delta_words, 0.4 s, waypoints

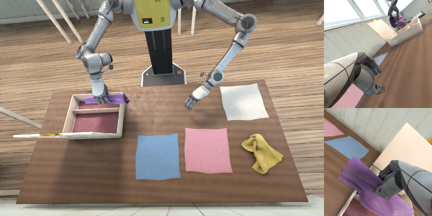R -394 804 467, 0 100 0, 2 0 -100, 0, tips 17 42 133, 24 57 135, 7 57 135, -11 64 131. L 101 932 474, -32 91 -28, 69 42 59, 37, tips 14 -24 134, 25 -77 135, 7 -77 135, -11 -78 132. Base. Camera 999, -8 89 44, 100 9 0

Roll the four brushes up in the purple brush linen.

R left 39 near 10 ccw 1t501518493i498488495m500495497r500498499 L right 0t500500500i500500500m500501500r500501500 B500500500
